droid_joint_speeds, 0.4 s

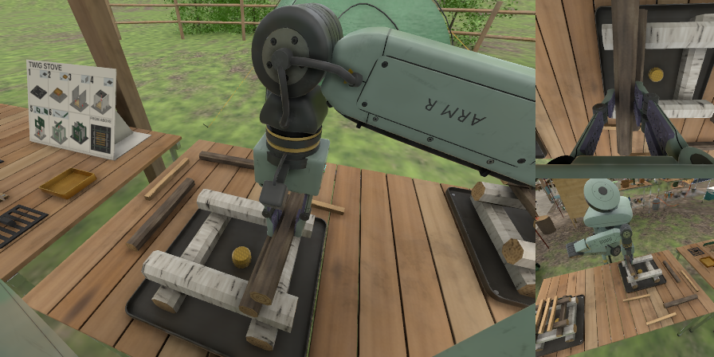R joints 49 117 -48 128 -43 102 -96, 448 130 171, 0 -1 -100, -17 98 -1, 27. Torso joints 519. Base. Camera 230 42 459, 67 38 -64, 49 -87 0

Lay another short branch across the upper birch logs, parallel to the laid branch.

[-0.95, -0.01, -0.26, -0.24, -0.22, 0.01, 0.61, 0.85, -0.003, 0.000, 0.000, 0.000]
